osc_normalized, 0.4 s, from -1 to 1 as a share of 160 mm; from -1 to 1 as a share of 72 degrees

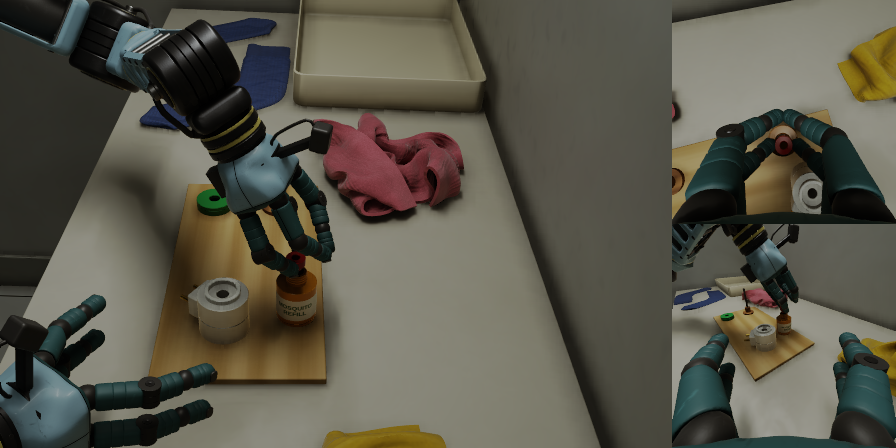R 417 -151 111, 58 79 -20, 81 -59 0, 112, tips 19 -66 131, 19 66 131, -19 66 131, -19 -66 131. L 553 16 101, 50 -11 -86, -21 -98 -1, 0, tips 19 6 131, 19 -7 131, -19 -16 131, -19 16 131. Camera 561 -605 587, 3 81 -59, 100 0 4

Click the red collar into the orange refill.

[0.000, 0.000, 0.000, 0.000, 0.000, 0.000, -1.00, 0.000, 0.000, 0.000, 0.000, 0.000, 0.000, 0.000, 0.000, 0.000, 0.000, 0.000, 0.000, 0.002, -0.003, -0.039, 0.000, 0.000, 0.000, 1.00, 0.000, 0.000, 0.000, 0.000, 0.000, 0.000, 0.000, 0.000, 0.000, 0.000, 0.000, 0.000]
